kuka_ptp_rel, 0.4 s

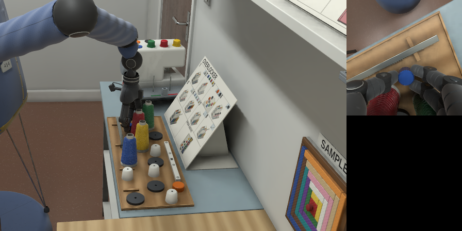R joints 123 29 -120 122 -64 17 107, 633 -98 30, 0 0 -100, 31 95 0, 19, tips 0 -21 176, 15 21 178, -15 19 177. Torso joints 471. Base. Camera 786 -1751 905, 1 90 -45, 100 3 8

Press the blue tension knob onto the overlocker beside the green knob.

PTP_REL {A1 0.49, A2 0.02, A3 0.43, A4 -0.05, A5 -0.36, A6 0.71, A7 0.04}
GRIP(4.2)
SET_thumb({thumb_x 0.0, thumb_y -3.4, thumb_z 1.2})
SET_index({index_x 0.0, index_y 1.2, index_z 0.5})
SET_middle({middle_x 0.0, middle_y 1.1, middle_z 1.0})
